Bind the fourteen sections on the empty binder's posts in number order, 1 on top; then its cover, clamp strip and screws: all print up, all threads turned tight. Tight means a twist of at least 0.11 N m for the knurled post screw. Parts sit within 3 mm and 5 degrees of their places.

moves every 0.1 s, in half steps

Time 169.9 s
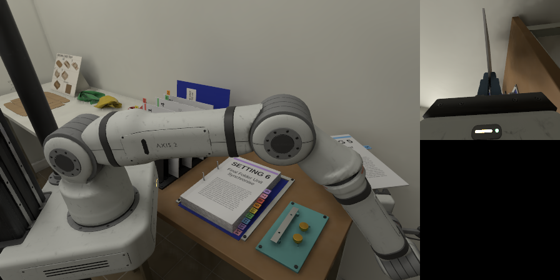C530 R599625389514501599500600499003e531555343

B498500500
R500498500504500499500 B491500500
B482500500
B472500500
B462500500
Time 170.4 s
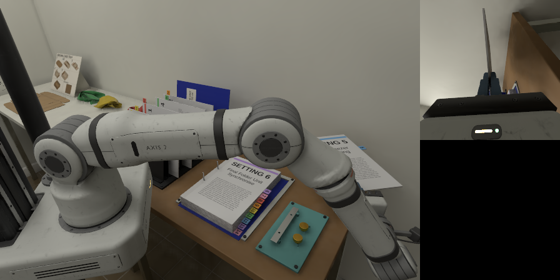C530 R593625388514500599500600500003e525555342

B453500500
B446500500
B441500500
B436500500
B433500500
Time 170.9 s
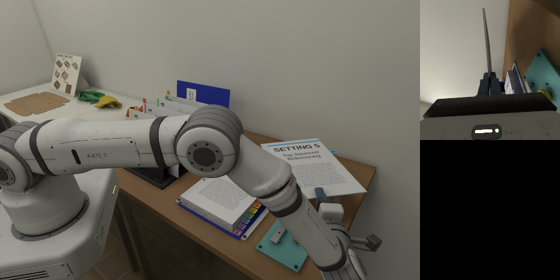C530 R566626384514500599500600500003e498555338

B432500500
B433500500
B435500500
B439500500
B445500500
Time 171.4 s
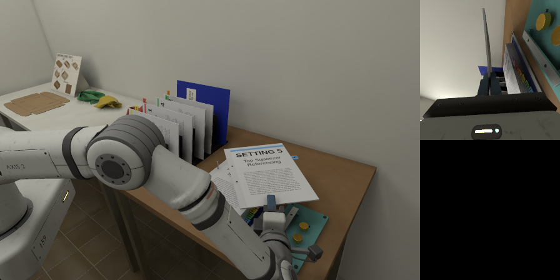C530 R534625379514500599500600500003e466555333

B452500500
B460500500
B469500500
B479500500
hold
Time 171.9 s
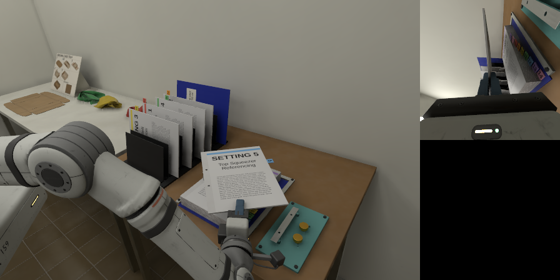C530 R515625377514500599500600500003e448555331

hold
hold
hold
hold
hold
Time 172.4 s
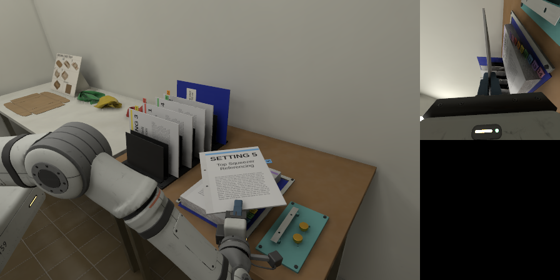C530 R515625377514500599500600500003e447555331

hold
hold
R493498507502506498500
R488498514501514496500
R479498523501522494500
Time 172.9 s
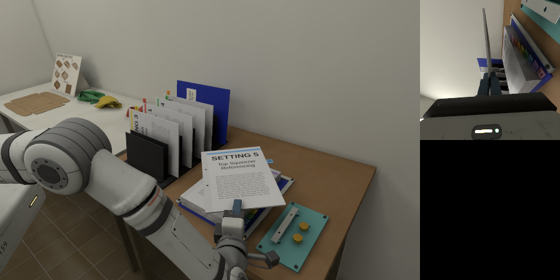C530 R514625378519500598501600500003e447552331

R474498528499526494500
R469498535499530492500
R465496538498532490500
R461496538498534490500
R463496538498534490500
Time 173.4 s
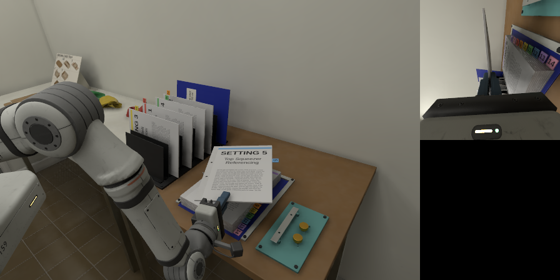C530 R507625386545500589508600496003e445540338

R463498538498534490500
R463502538498534490500
R461504536499532492500
R459508539501528492500
R459512539501524492500
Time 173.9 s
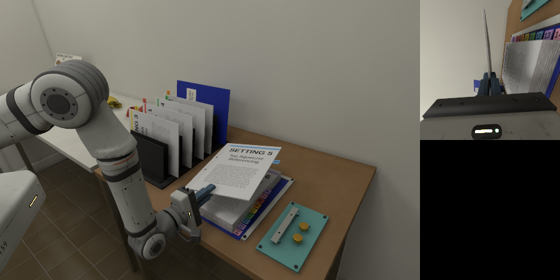C530 R498626396570497572513599491003e444536353

R461516536499522492500
R466512530499518494500
R473508522499514496500
R486504512499508496500
hold
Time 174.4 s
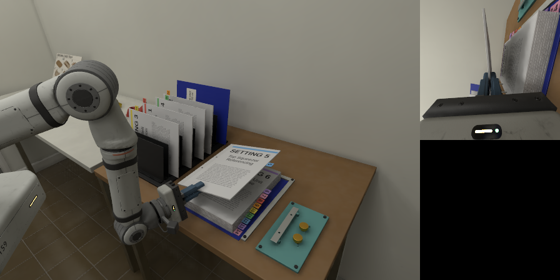C530 R490629402580496560515598487003e444539367

hold
R500498500
hold
hold
R502508498
R502516498502502498500
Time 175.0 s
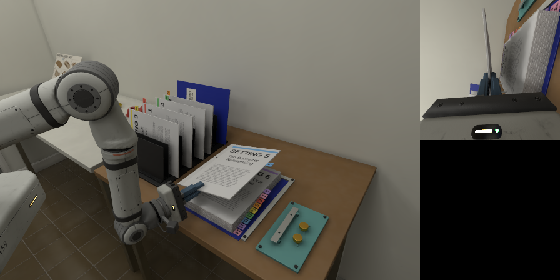C530 R491630402579496561515598487003e444540367

R502520498
R500516500
R500512498498500500500
R500510500496500503500
R500508502492500503500
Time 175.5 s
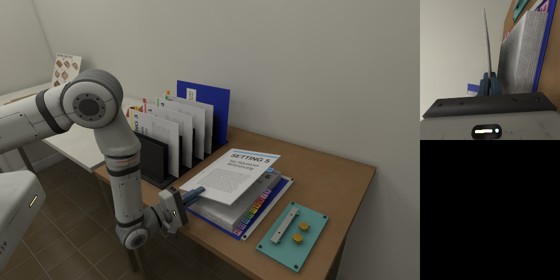C530 R491634402580497560514598486003e445543367

R500504502494500503500
hold
hold
R500498500
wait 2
R500498500500500500540
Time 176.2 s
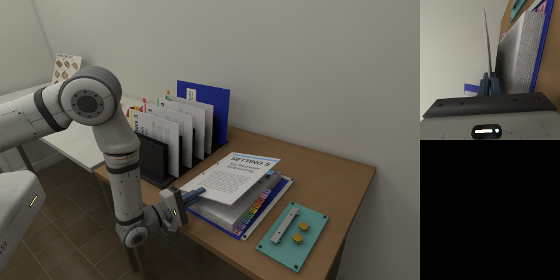C530 R491635402580500560512598483003e445542367

R500498500500500500540
R500498500502500498540
R500500500502500498538
R500500500
hold
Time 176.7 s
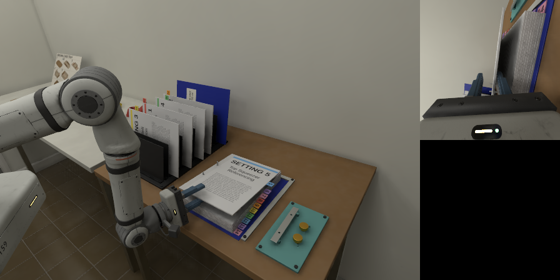C530 R491635402580500560513598483035e445542367

hold
hold
R493498493
R481498479
R470494464
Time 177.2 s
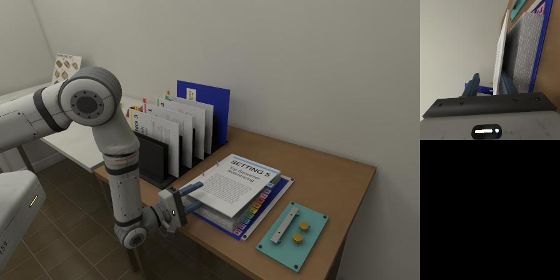C530 R490635401580500560513598483046e445542366

R467490457
R470468466
R481436483
R488410504
R489402518
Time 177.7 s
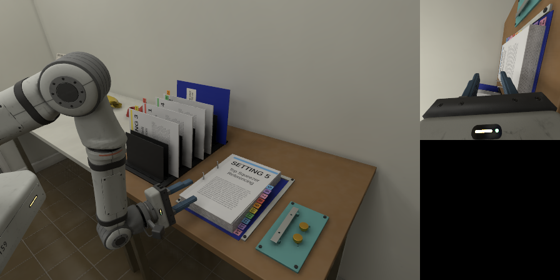C530 R484624395580500560513598483046e442531360

R488414524
R491432522
R494458513
hold
hold
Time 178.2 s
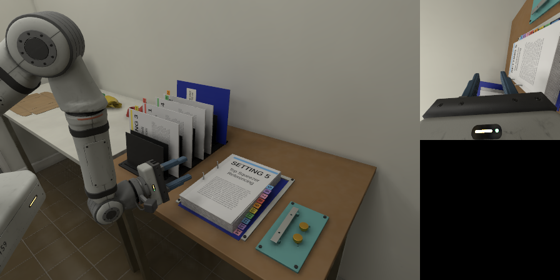C530 R481609399580500560513598483046e435516364

hold
hold
hold
B503500500
B508500500
B514500500
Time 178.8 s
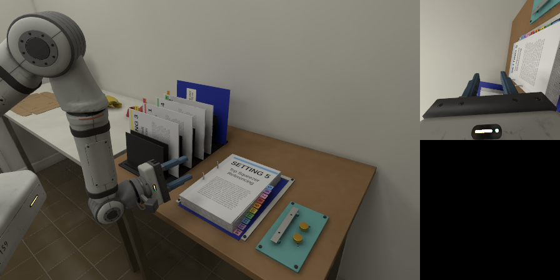C530 R483609399580500560513598483046e436517364

R502500502 B520500500
B527500500
B532500500
B537500500
B542500500
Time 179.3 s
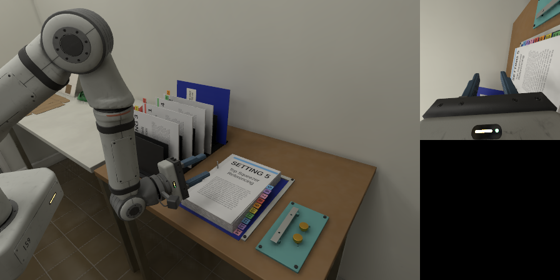C530 R496609401580500560513598483046e449516366

B546500500
B548500500
B551500500
B553500501
B553500501
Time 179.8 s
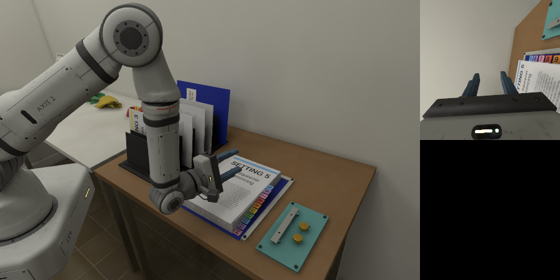C530 R521609405580500560513598483046e474516369

B553500501
B552500501
B551500501
B548500501
B545500501
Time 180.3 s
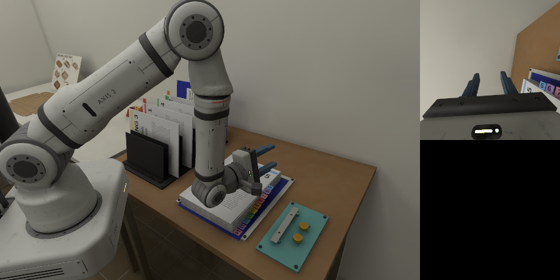C530 R546609408580500560513598483046e499516373

B541500501
B537500501
B532500501
B526500501
B520500501
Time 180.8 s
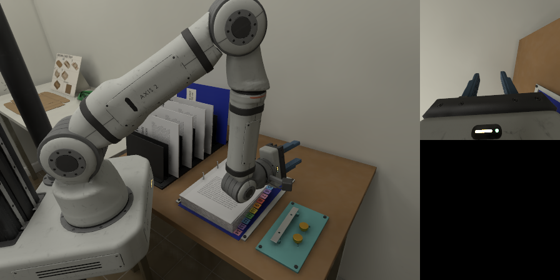C530 R563609411580500560513598483046e516516376

B514500501
B508500501
hold
hold
hold
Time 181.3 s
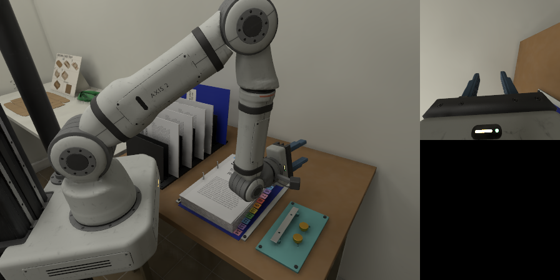C530 R567609412580500560513598483046e520516376

hold
R495488523500492500468 B500500500
R487474549502482498500
R478456580503470495500
R469448600503462495500
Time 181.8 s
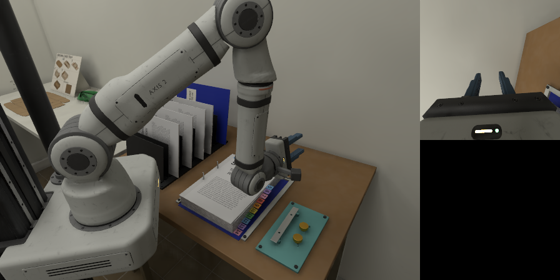C530 R565605420573498569516598486034e518513379

R460438609501456496500
R452440609501454496500
R445440606501454494500
R441442602499454494500
R434442599497452492500
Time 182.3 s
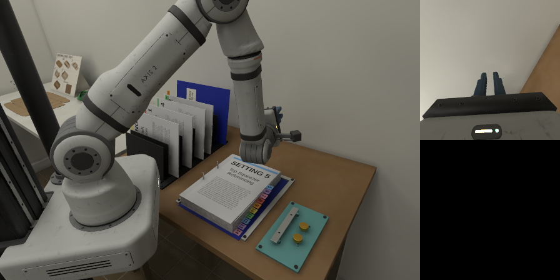C530 R553590447542495591524597494014e507503387

R428444596497452492500
R421448591496450490500
R414450588495450491500
R408452583494448489500
R403456578492448487500
